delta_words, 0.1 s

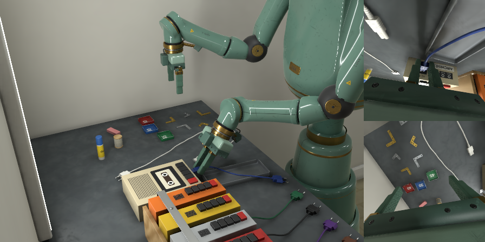R -40 573 1331, 0 100 0, 26 0 -97, 110. L 33 729 1036, -52 82 -24, 42 0 -91, 18. Base. Camera 1548, -1 48 88, 100 3 0

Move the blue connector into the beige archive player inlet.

R right 0 L left 3 near 2 tipaway 0 close 18 B500500500
